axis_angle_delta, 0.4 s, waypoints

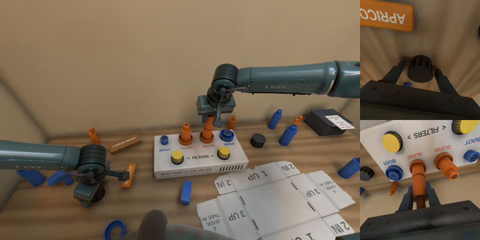R 533 -182 165, 36 -2 -93, 3 100 -1, 30. L 388 239 21, 10 33 -94, -96 29 0, 78. Base. Head -8 41. Camera 113 -12 541, 75 -11 -65, -14 -99 0

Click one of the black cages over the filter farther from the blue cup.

right position: 0.0 0.0 -0.8; gripper: 2.5
left position: 0.0 0.0 0.0
base: 0.0 0.0 0.0
